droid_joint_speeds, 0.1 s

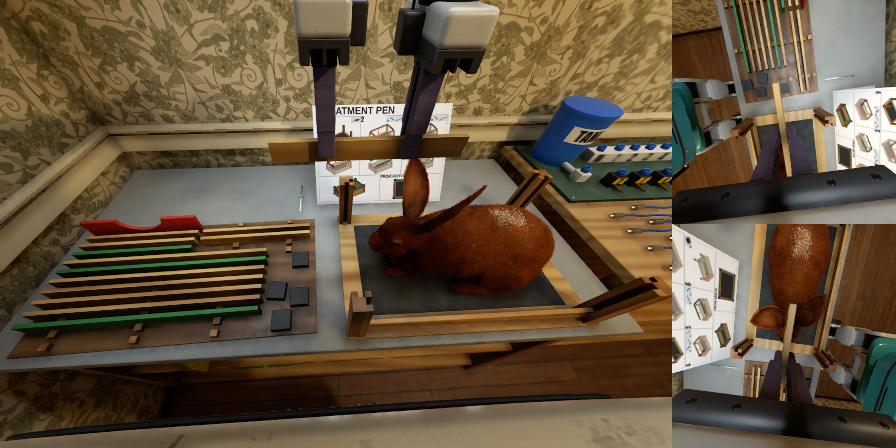R joints 126 28 -104 87 121 -96 -34, 460 -134 1152, 0 0 -100, -100 0 0, 9. L joints 119 6 -91 69 116 -102 -24, 459 -6 1161, 0 0 -100, 100 0 0, 15. Torso joints 380. Base. Head -3 50. Camera 147 -4 1344, 64 -3 -76, -5 -100 0

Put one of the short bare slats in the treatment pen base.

[0.00, 0.16, 0.00, 0.09, -0.04, -0.03, -0.06, 1.00, 0.06, -0.06, 0.05, -0.14, 0.03, -0.11, -0.04, 0.81, 0.000, 0.000, 0.000, 0.00, 0.00, 0.00]
